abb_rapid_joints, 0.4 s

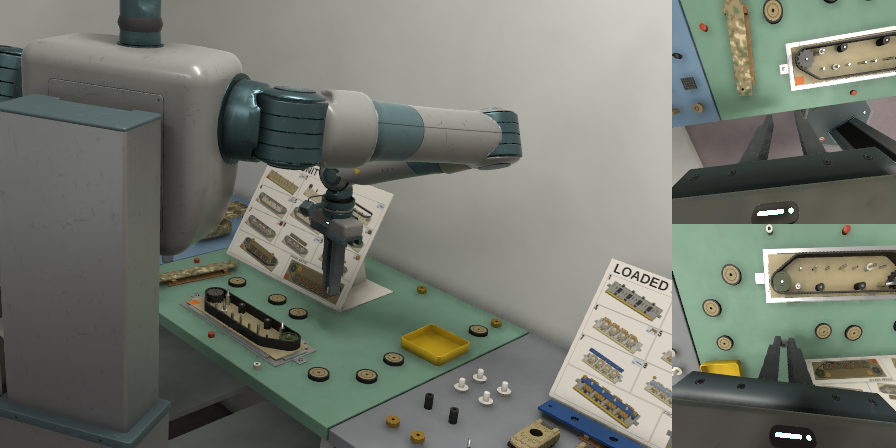R joints 84 42 -113 116 -108 68 -62, 501 -203 916, 1 0 -100, 63 78 0, 13. L joints 74 43 -100 122 -111 79 53, 471 187 927, 0 0 -100, -49 -87 0, 40. Torso joints 846. Base. Camera -1061 -640 1658, 90 25 -35, 30 -95 8
T_ROB_R: MoveAbsJ [83.6,41.5,-112.9,116.5,-107.9,68.2,-61.5], vmax, fine, tool0;
T_ROB_R: g_MoveTo 12.9;
T_ROB_L: MoveAbsJ [73.9,42.9,-99.8,121.8,-111.4,79.0,52.9], vmax, fine, tool0;
T_ROB_L: g_MoveTo 40.2;
Set_torso [845.5];
Set_base [0.0,0.0,0.0];

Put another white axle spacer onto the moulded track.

T_ROB_R: MoveAbsJ [80.7,30.1,-111.9,123.4,-112.5,72.8,-42.7], vmax, fine, tool0;
T_ROB_R: g_MoveTo 0.0;
T_ROB_L: MoveAbsJ [74.2,43.4,-99.9,121.9,-111.1,79.1,52.5], vmax, fine, tool0;
Set_base [0.1,0.1,0.0];
